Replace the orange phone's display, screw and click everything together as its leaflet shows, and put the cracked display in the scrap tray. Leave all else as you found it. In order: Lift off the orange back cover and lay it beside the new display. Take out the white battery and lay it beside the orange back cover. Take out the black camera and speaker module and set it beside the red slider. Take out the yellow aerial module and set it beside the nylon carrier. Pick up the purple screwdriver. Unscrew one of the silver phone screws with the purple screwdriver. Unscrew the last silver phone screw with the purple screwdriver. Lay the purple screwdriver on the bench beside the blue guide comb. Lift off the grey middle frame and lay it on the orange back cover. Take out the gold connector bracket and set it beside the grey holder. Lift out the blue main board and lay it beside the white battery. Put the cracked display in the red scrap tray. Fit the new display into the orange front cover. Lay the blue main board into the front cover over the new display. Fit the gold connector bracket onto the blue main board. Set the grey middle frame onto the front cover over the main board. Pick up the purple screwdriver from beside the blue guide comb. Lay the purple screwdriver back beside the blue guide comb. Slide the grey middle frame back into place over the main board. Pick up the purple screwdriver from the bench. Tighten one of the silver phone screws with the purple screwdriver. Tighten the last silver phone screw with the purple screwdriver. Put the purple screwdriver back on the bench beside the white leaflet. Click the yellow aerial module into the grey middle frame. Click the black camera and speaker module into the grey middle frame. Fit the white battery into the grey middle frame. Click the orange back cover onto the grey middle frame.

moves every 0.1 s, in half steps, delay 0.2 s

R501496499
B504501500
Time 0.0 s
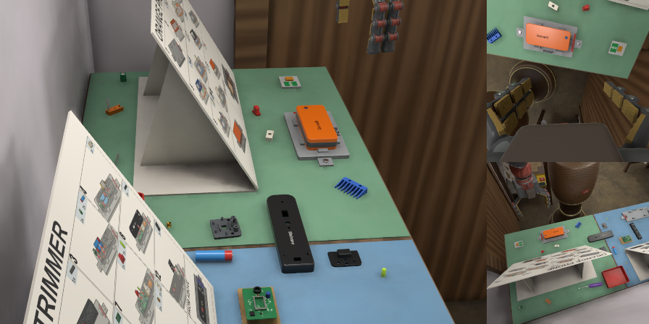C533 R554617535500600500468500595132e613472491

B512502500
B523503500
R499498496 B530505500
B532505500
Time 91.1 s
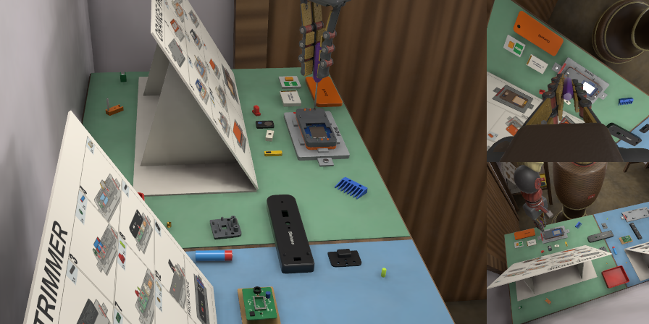C533 R536627529500600500579500439014e592480487

R503498500500380500500
R503498500499380501500
R503498500499382501500
R503498500501382501500
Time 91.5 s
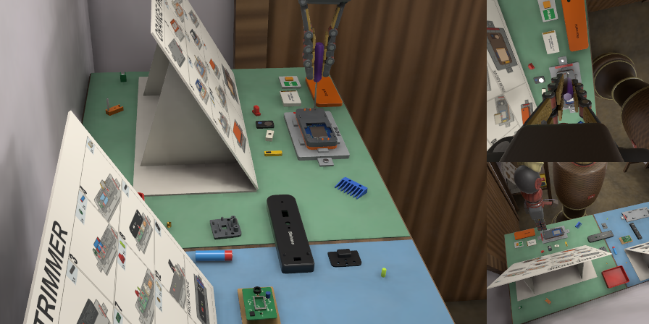C533 R536627529500600500599500517014e592480487

R501498499501382501500
R501498499501380501500
R500498500500380500500
R500498500500380500500
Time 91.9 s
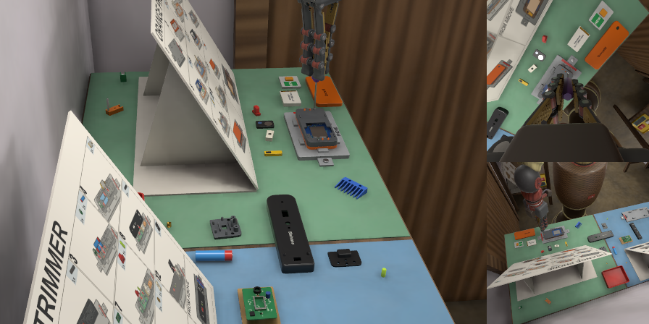C533 R536627529500600500555500584014e593480487

R501498499500382500500
R501498499499382501500
R501498499499380501500
R503496500499390501500
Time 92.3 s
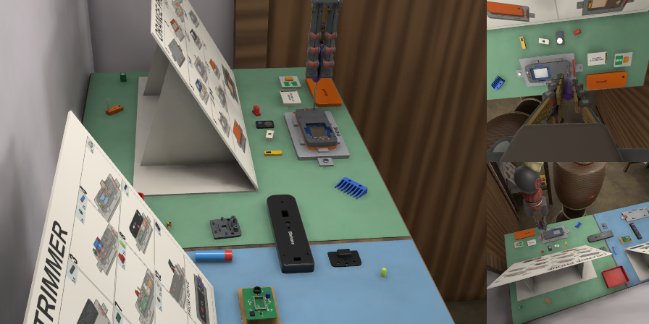C533 R536627529500600500486500599014e592480487

R501490499500446500500
R501484499500510500500
R501484499503572500500
R501490499501608501500
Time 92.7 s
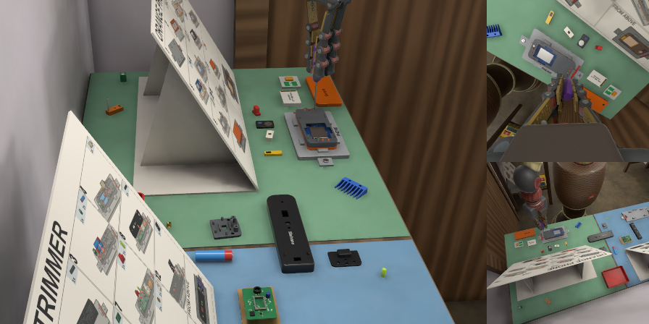C533 R536626529500600500439500580014e593480487

R501496499500624500500
R501498501500626500500
R501500501500626500500
R503498500500628500500
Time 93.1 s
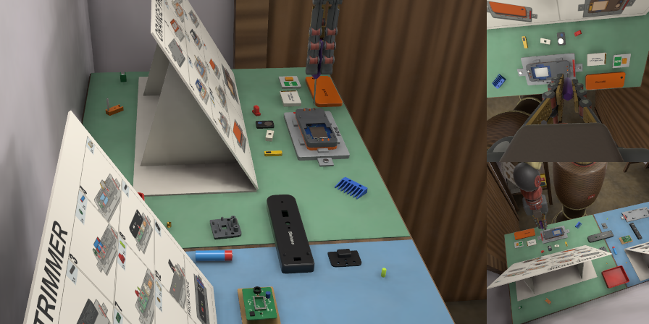C533 R536626529500600500516500599014e593479487

R504498499500628500500
R504498499500628500500
R501498499500628500500
R501498499501628499500
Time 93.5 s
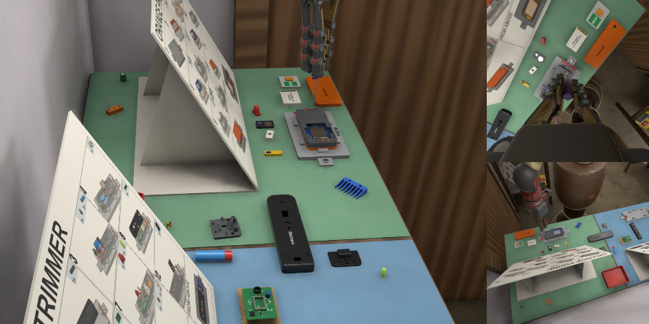C533 R536626529500600500587500549014e593480487

R503498497501626499500
R503498497501626501500
R503498497501628501500
R504498499500620500500
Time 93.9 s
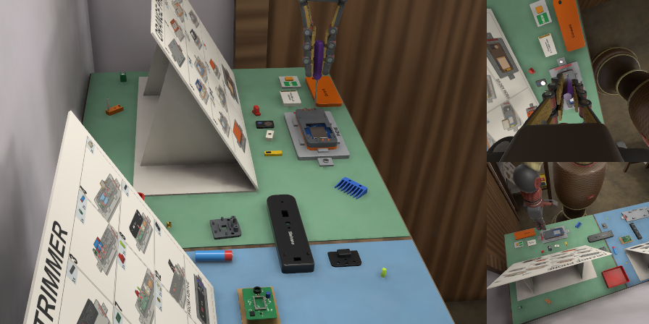C533 R536626529500600500593500463014e593480487

R504500499500578500500
R501500499500532500500
R500500497
R499500499
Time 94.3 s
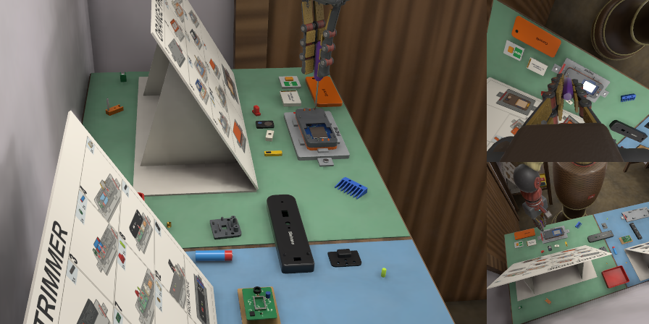C533 R536627529500600500558500419014e593480487

R499500499
R499500499
R499500499
hold
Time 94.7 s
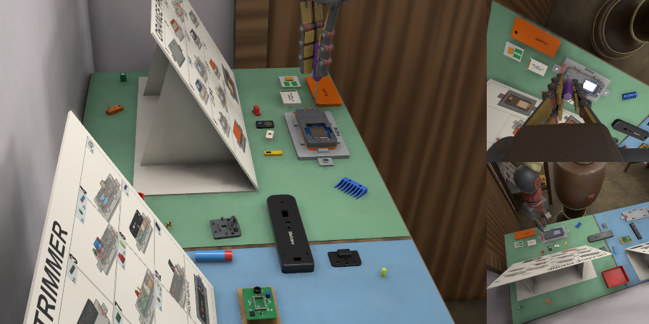C533 R536627529500600500558500418014e592480487

hold
R501500499
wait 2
R504500499501454501500
R507498499500408503500
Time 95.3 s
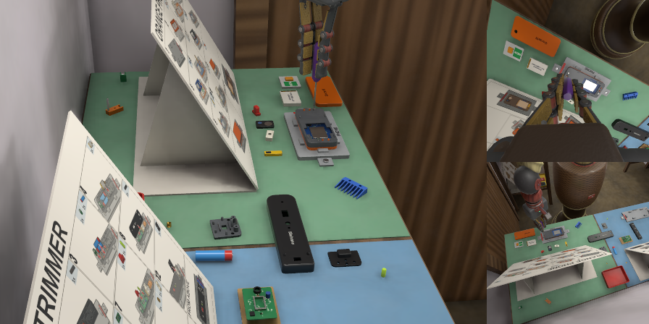C533 R535627529501600500558499419014e592481487

R506498497499384501500
R504498499499382501500
R504498499500382500500
R504498499500382500500
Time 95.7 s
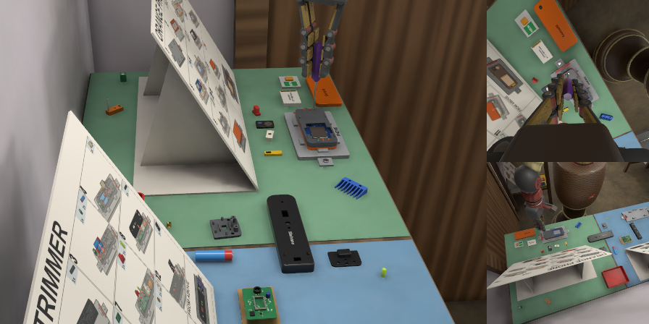C533 R536627529500600500597500476014e593480487

R504498499500382500500
R504498499500382500500
R506498500500382500500
R504498501501382499500
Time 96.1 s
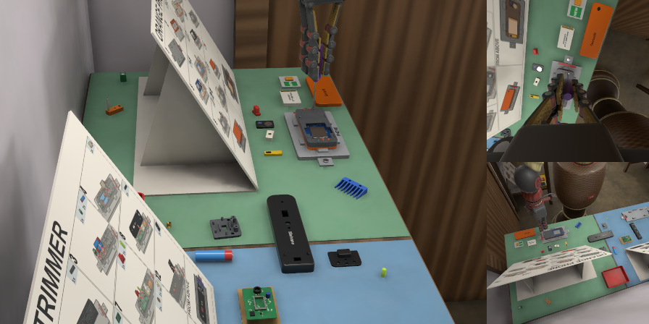C533 R536627529499600500583501555014e593480487

R503498500501382499500
R503498500501382499500
R503498500500382500500
R503498500500382500500
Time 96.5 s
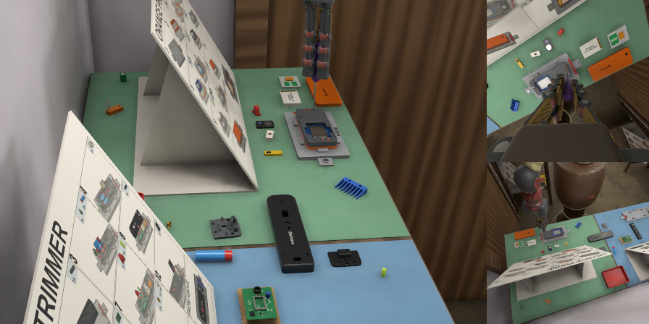C533 R536627529500600500515500599014e593480487

R503498500501382501500
R503498500501394501500
R503490500501446501500
R500484500500510500500
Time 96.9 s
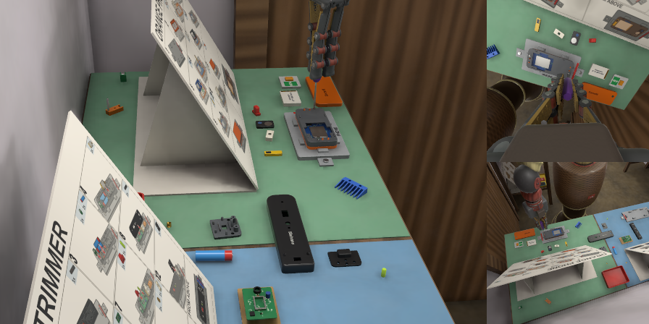C533 R536627529500600500440500580014e593480487

R501484499501572499500
R503492497501608499500
R503498497500624500500
R503498497500626500500
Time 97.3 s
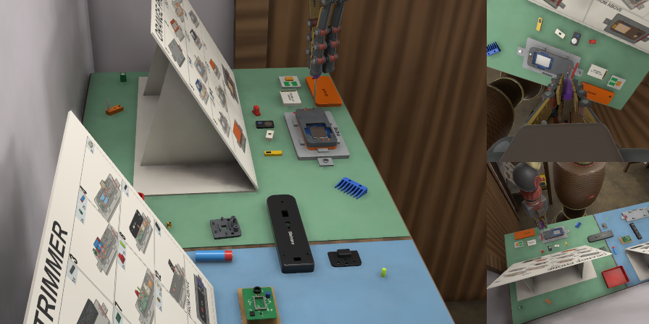C533 R536625529500600500461500592014e594480486

R503498497500628500500
R503498497500628500500
R501498499500628500500
R501498499501628499500
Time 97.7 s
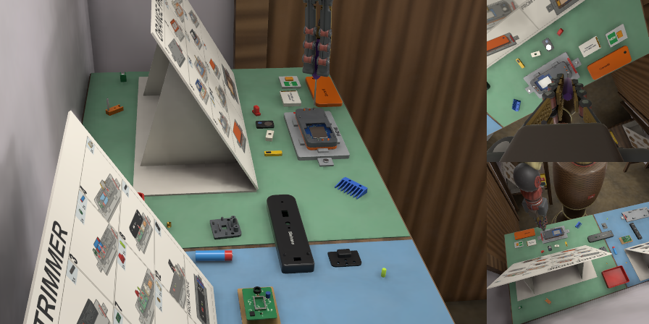C533 R536626529500600500557500582014e593480486

R501498499501628499500
R501498499501626501500
R500498500501626501500
R500498500500628500500
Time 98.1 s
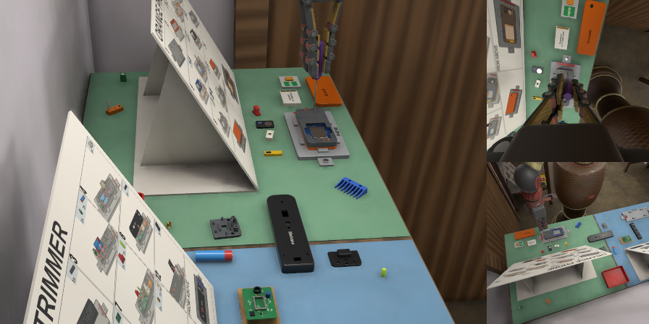C533 R536626529500600500600500507014e593480486

R500498500500628500500
R503498500500620500500
R503500500500578500500
R503500500500532500500
